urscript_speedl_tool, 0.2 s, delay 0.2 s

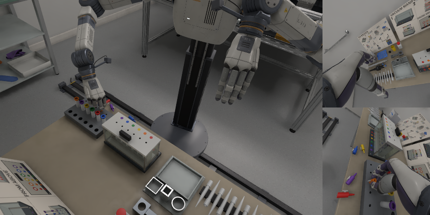R -214 732 717, 0 100 0, 53 0 -85, 5, tips 15 35 125, 24 56 125, 6 55 126, -10 40 61, -21 40 55. L 210 371 476, 0 100 0, 37 0 93, 96, tips 15 12 123, 21 -106 124, 4 -106 125, -13 -107 122, -28 -104 102. Camera 1593, 6 71 70, 100 -9 0

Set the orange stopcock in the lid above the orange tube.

speedl(in_tool([0.023, 0.139, -0.164, 0.00, 0.00, 0.00]), a=5) # right
rq_move(255) # right
set_thumb([0.000, 0.000, 0.000]) # right
set_index([0.000, 0.000, 0.000]) # right
set_middle([0.000, 0.000, 0.000]) # right
set_ring([0.000, 0.000, 0.000]) # right
set_little([0.000, 0.000, 0.000]) # right
speedl(in_tool([0.000, 0.000, 0.000, 0.00, 0.00, 0.00]), a=5) # left
rq_move(0) # left
set_thumb([0.000, 0.000, 0.000]) # left
set_index([0.000, 0.000, 0.000]) # left
set_middle([0.000, 0.000, 0.000]) # left
set_ring([0.000, 0.000, 0.000]) # left
set_little([0.000, 0.000, 0.000]) # left
